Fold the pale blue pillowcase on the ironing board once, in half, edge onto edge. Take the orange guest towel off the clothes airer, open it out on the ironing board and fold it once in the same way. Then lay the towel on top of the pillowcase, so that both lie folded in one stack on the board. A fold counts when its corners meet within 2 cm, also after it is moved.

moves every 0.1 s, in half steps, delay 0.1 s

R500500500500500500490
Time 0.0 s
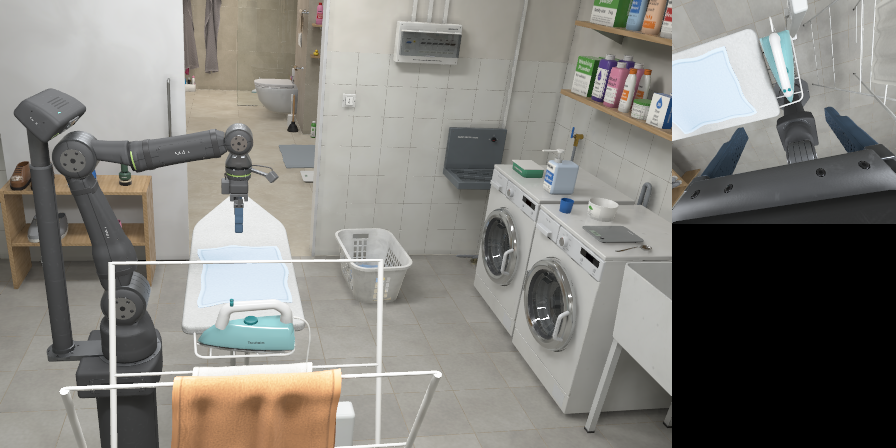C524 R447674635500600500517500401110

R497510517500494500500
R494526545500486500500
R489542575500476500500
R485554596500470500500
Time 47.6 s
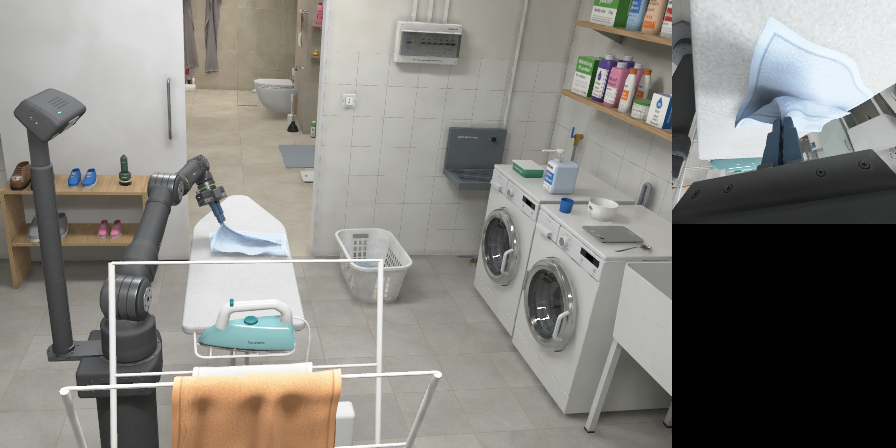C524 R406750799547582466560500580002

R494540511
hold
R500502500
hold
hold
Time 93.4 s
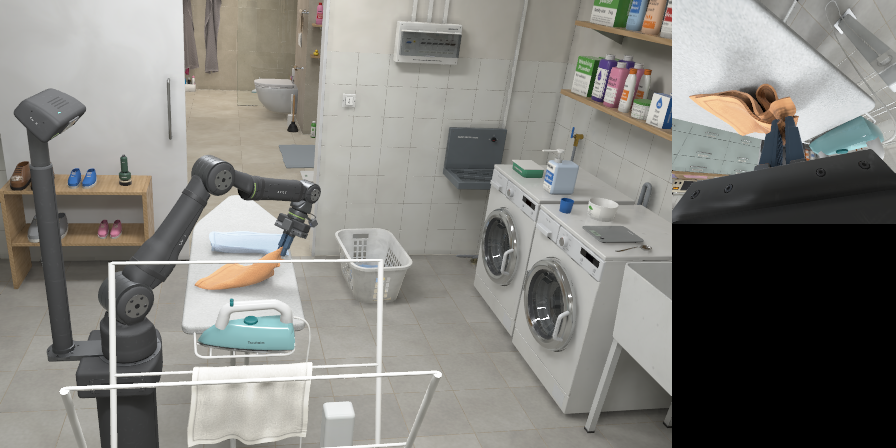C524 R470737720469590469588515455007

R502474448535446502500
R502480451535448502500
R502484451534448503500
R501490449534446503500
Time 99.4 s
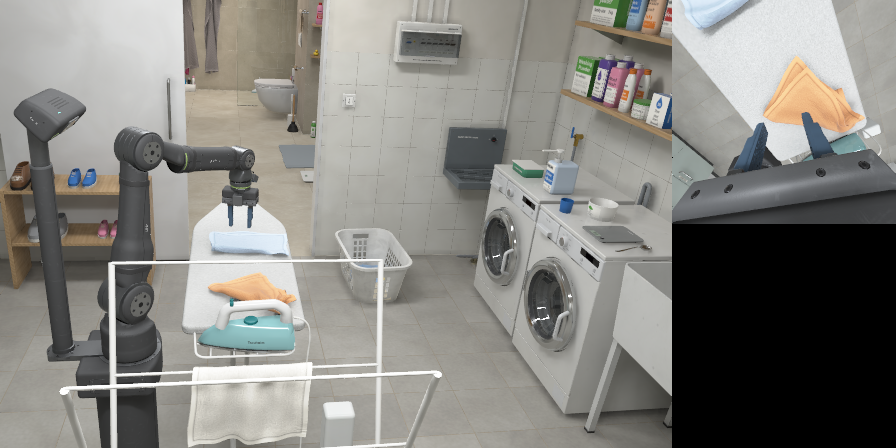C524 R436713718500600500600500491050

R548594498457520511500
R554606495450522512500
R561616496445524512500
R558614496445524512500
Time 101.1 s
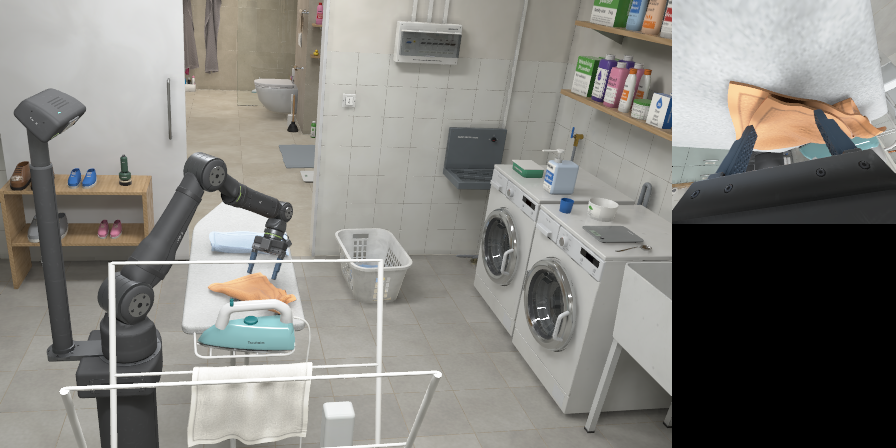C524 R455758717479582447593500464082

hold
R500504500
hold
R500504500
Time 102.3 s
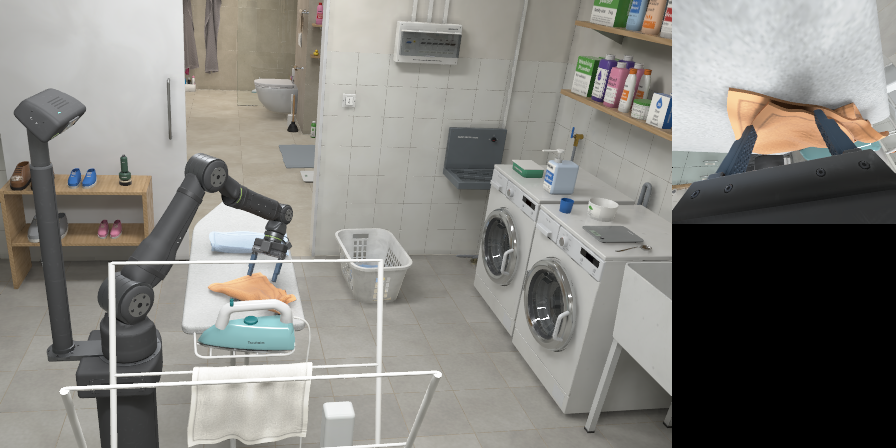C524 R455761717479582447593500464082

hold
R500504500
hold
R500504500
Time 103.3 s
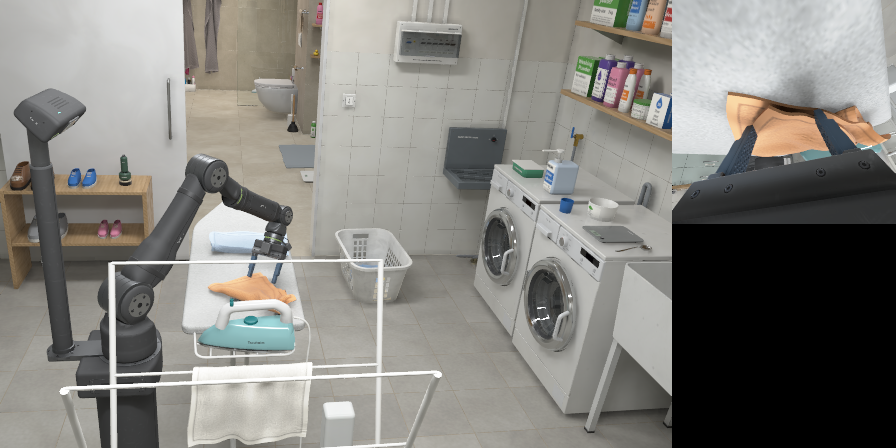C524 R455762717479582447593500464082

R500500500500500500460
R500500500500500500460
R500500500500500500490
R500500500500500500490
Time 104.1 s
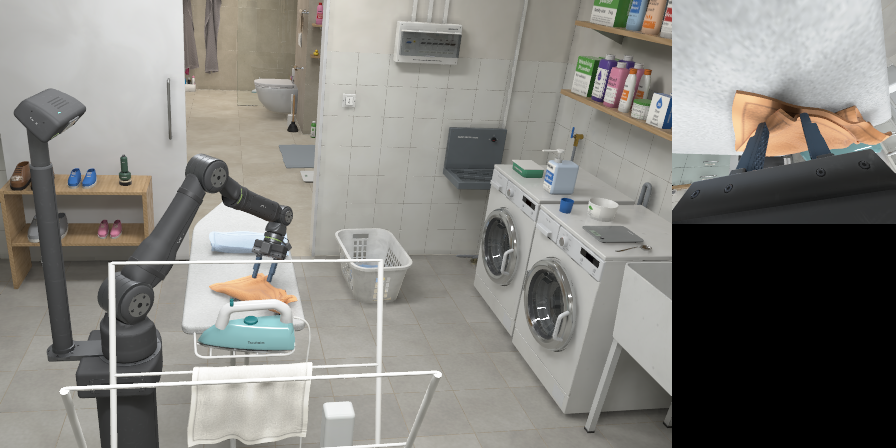C524 R455762717479582447593500464029

R500500500500500500490
R500500500500500500490
R500500500500500500490
R500502500500500500490
R500502500500500500490
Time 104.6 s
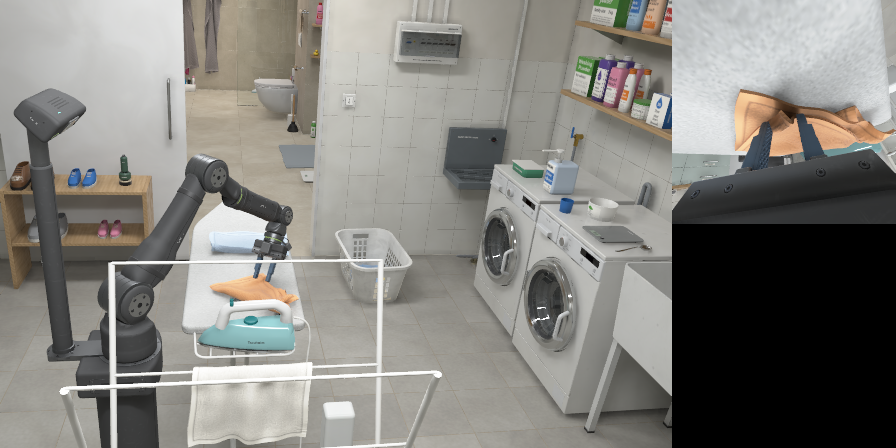C524 R455762717479582447593500464036

R500500500
hold
R500500500500500500490
R500500500500500500490
R500500500500500500490
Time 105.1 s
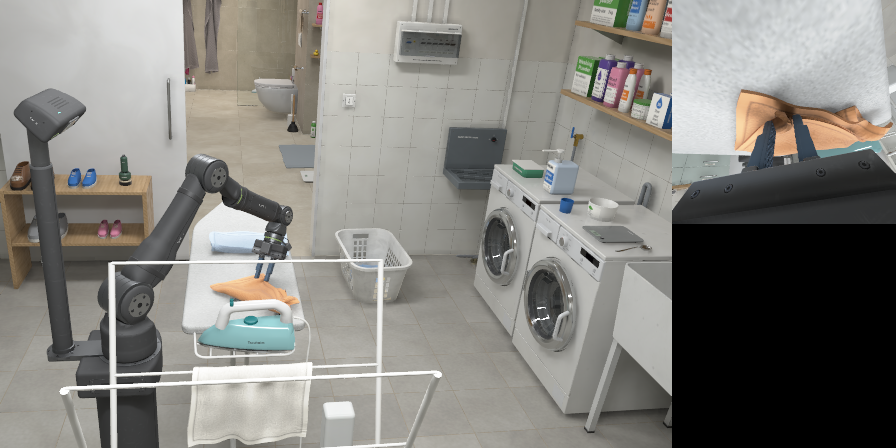C524 R455762717479582447593500464027

hold
R500500500500500500492
R500500500500500500492
R500500500500500500494
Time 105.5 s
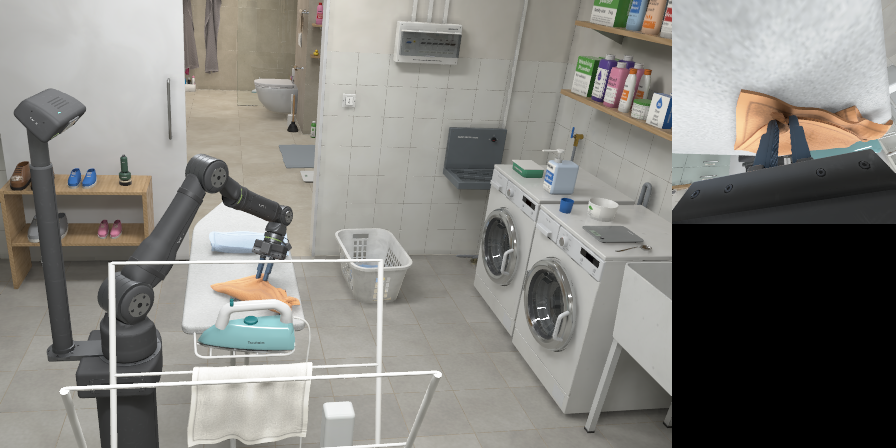C524 R455762717479582447593500464007

hold
hold
hold
hold
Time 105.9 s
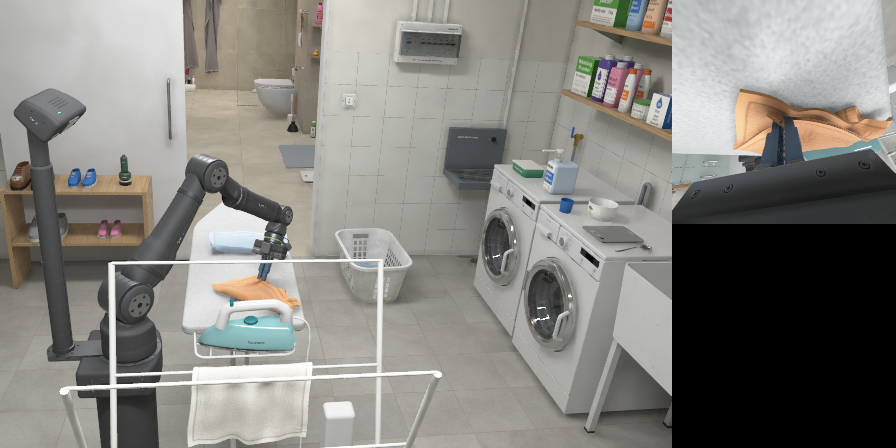C524 R455762717479582447593500464004

R500500500500500500490
hold
hold
hold
R497478494
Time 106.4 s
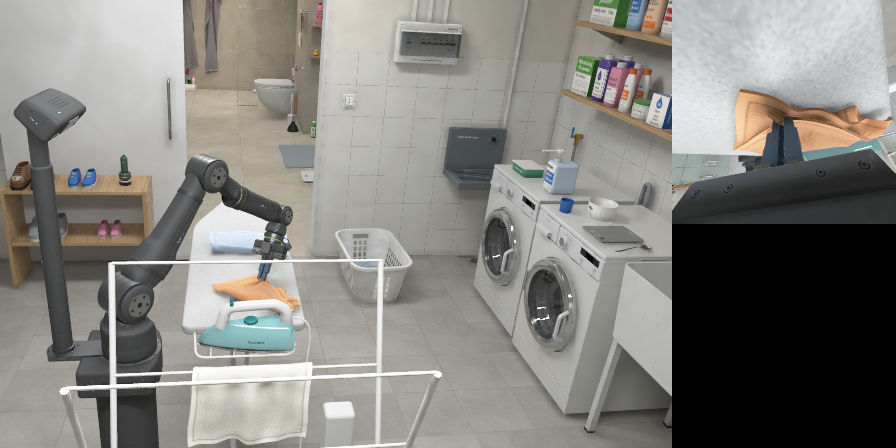C524 R455762717479582447593500464004

R493452487
R489432483
R488428479
R485426473504502499500
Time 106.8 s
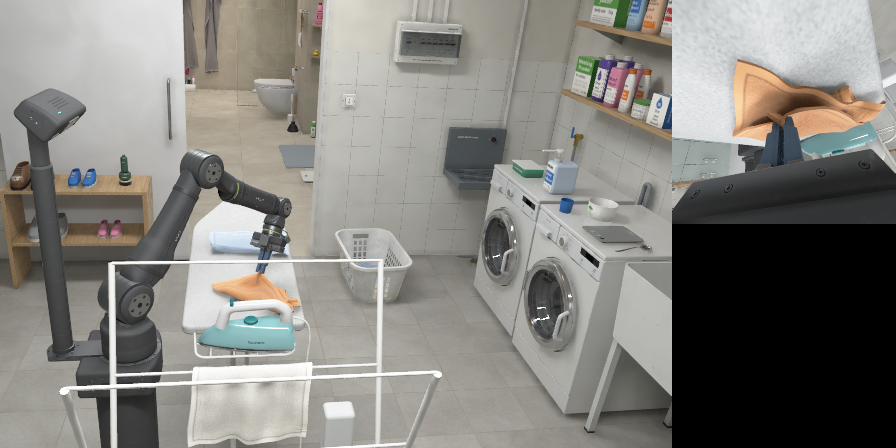C524 R453750714480582447593500464004

R483428469510504496500
R482438470511504494500
R486452474509504494500
R490470484506502497500
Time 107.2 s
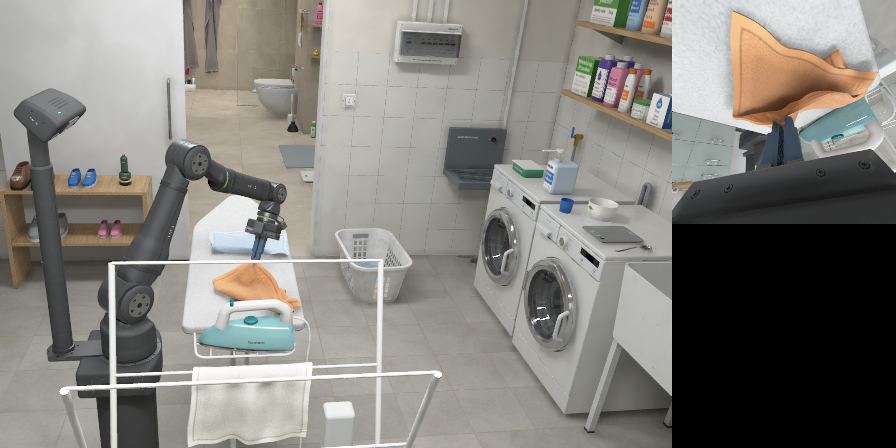C524 R449737708482586453592499462004

hold
hold
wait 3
R500500500500502500500
hold
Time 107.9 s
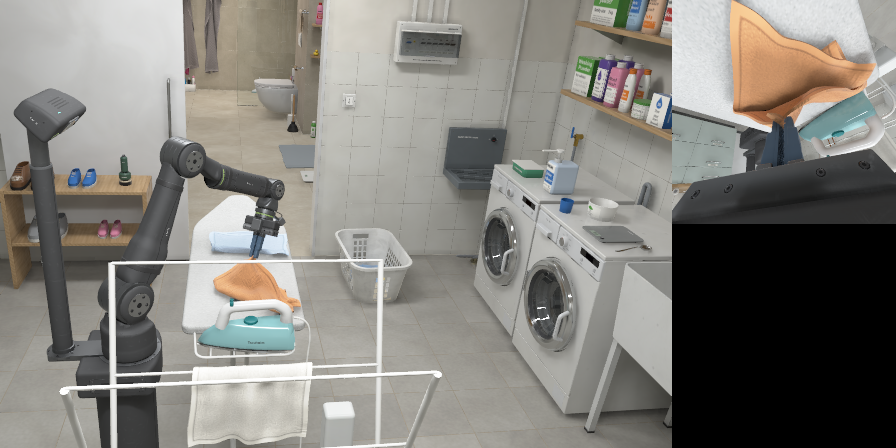C524 R449736707482587454592499461004

R496492490506502497500
R485472470514506492500
R472458449524510488500
R464454435533512482500
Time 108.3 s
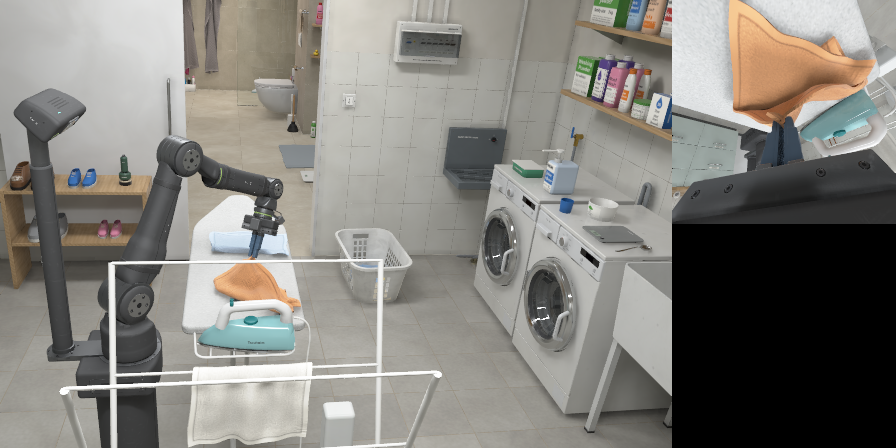C524 R447732703484590461591498458004

R460468427537512481500
R454482422538514479500
R456502423537514481500
R457520425537514481500
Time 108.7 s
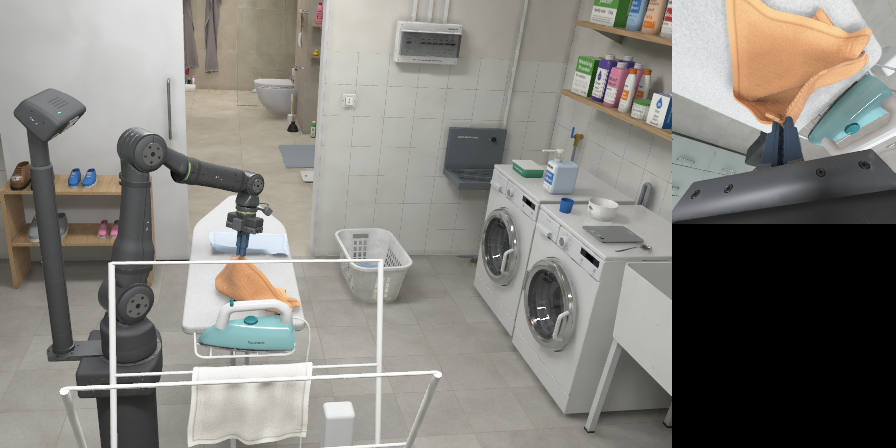C524 R438727688495599487587498450004

R460540427534512481500
R463558436528510483500
R468574444523508489500
R476584456513506493500
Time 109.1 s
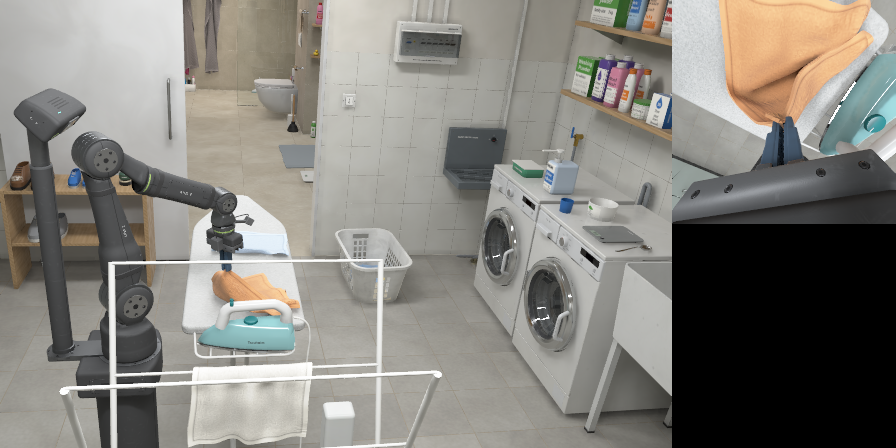C524 R430736674507599510582499443004

R481586466507504496500
R485576476
R489556483
R494528491
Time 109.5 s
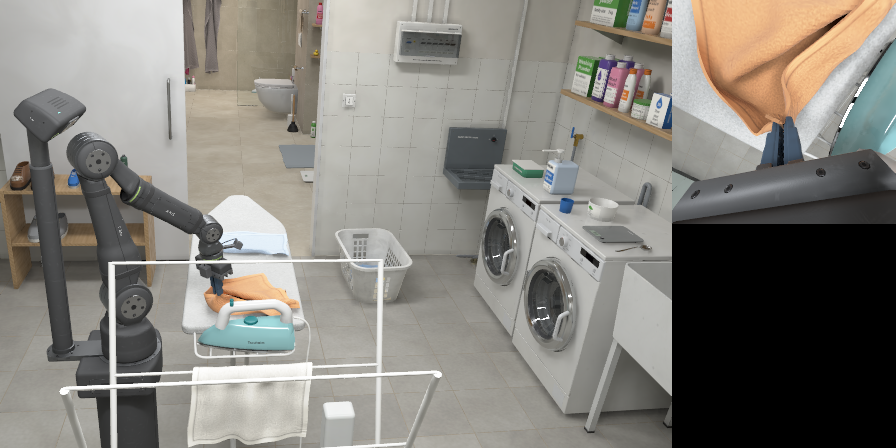C524 R426753668510598514581500442004

hold
hold
hold
hold
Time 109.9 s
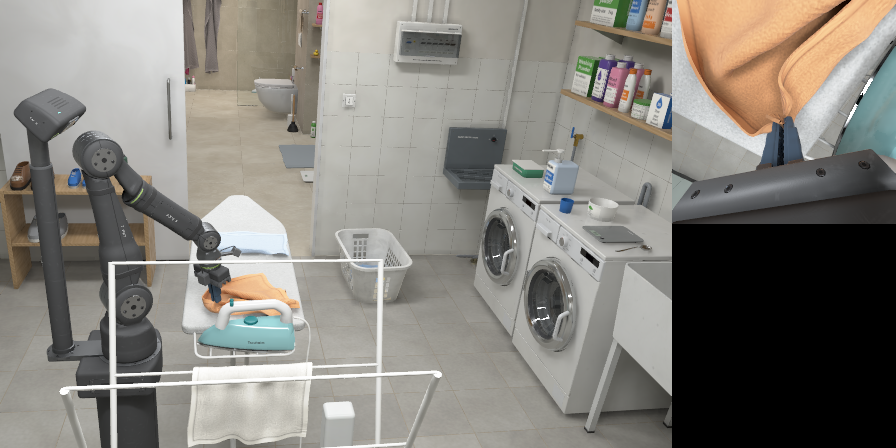C524 R426755667510598514581500442004

hold
R500500500500500500540
R500500500500500500540
R501500499500500500540
R501500499500502500540
R501500501500502500529
R499500501500500500500
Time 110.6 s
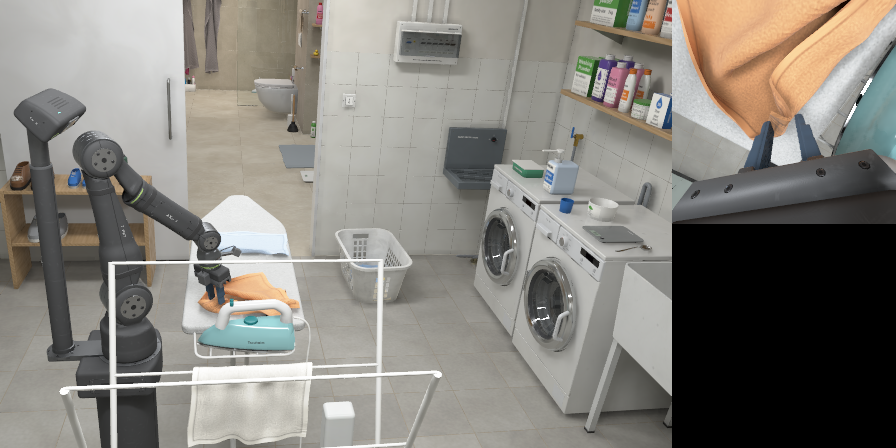C524 R426755667510598514581500441050

R500500500
hold
hold
hold
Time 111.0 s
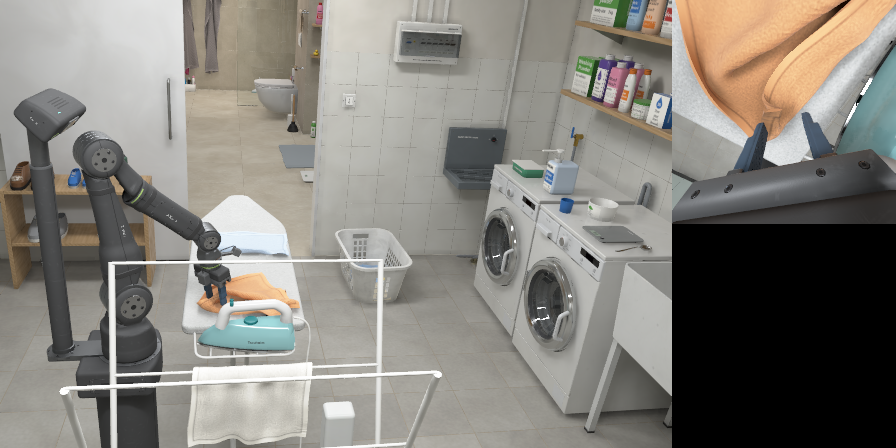C524 R426755667510598514581500442050

hold
R501470501
R508440506499496501500
R527414513494484503500
R548410523490472504500
R565404532487464504500
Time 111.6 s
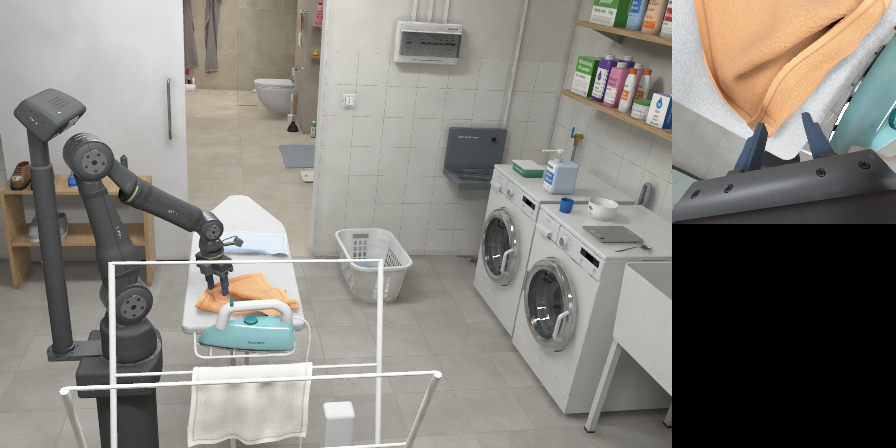C524 R430742669508599513585500448050

R573408538487458504500
R577410542487456504500
R575416539487458504500
R562432532487466504500
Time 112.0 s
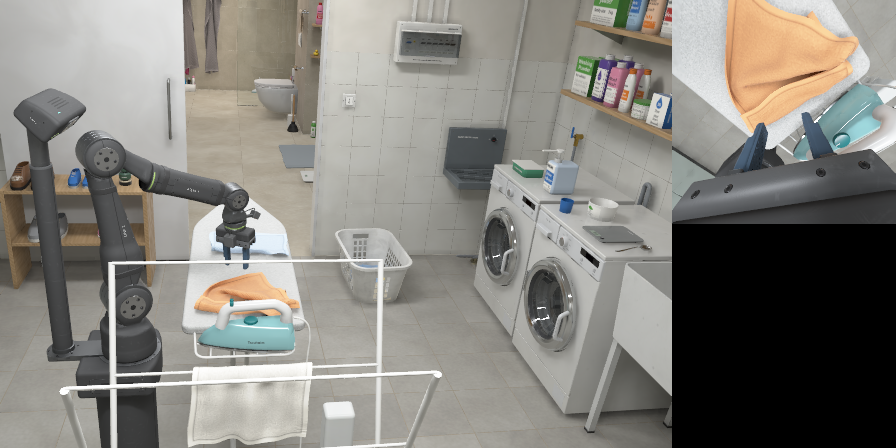C524 R444723676502600505597499474050

R551444526490472504500
R528468514496484501500
hold
hold
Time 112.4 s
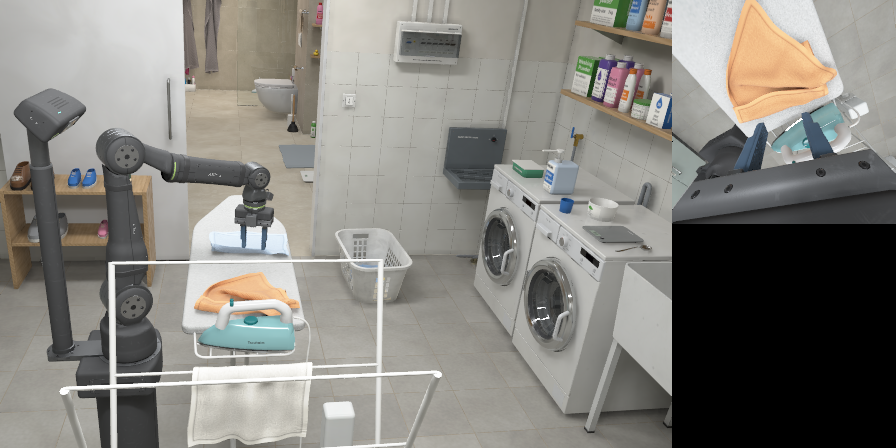C524 R453713680500600500600500490050

hold
hold
R500520520500514500520
R500542540500530500500
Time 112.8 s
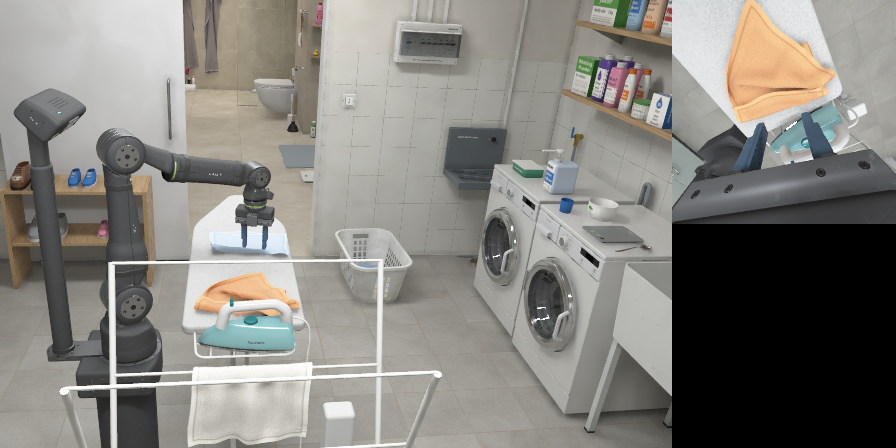C524 R453714682500600500599500487050

R501564561499544501500
R501574572500554500500
R502586585500560500500
R499590588500564500500
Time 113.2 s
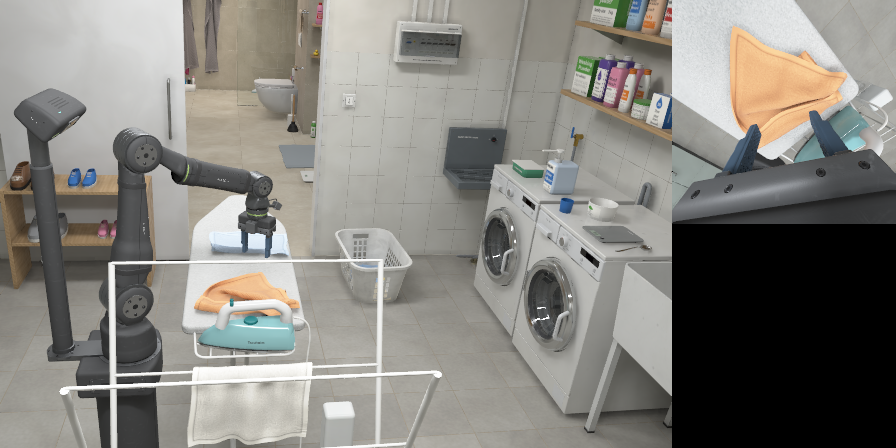C524 R453729696500600499588500453070

R499590591500566500500
R499590588501566499500
R501586575501556499500
R501578555503540500500
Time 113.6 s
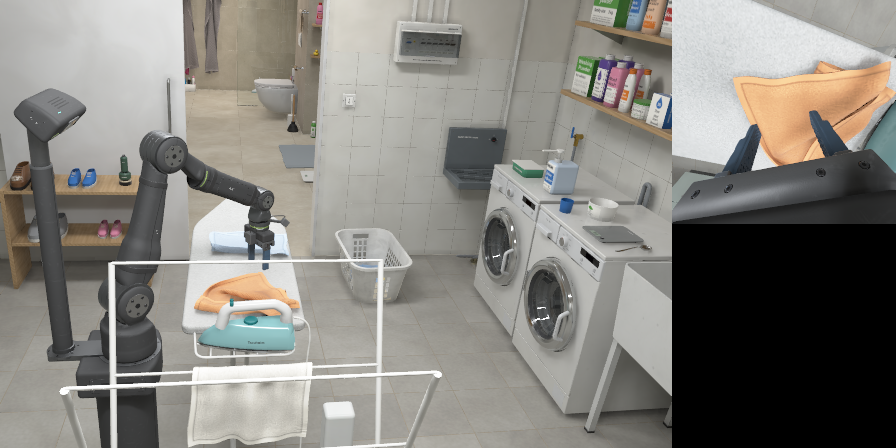C524 R453748713500600499559499420070

R500566531503522500500
R500558511
R501548501500502500500
R500544500
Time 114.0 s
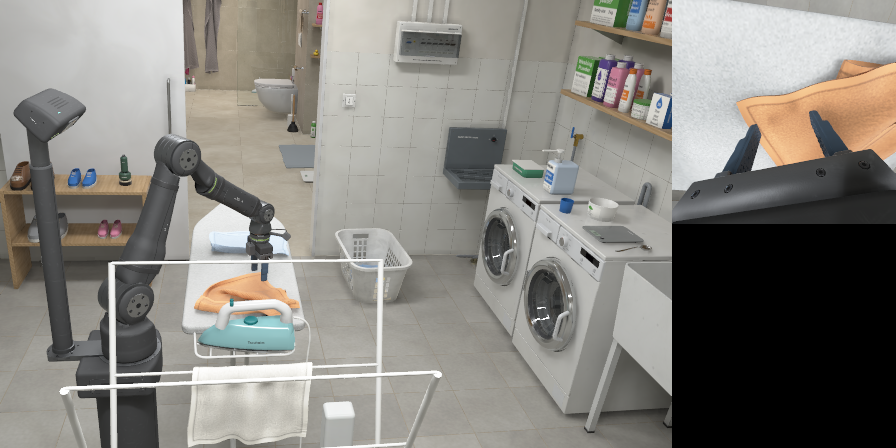C524 R453760717499600499551500414070

R500526500
hold
hold
hold
hold
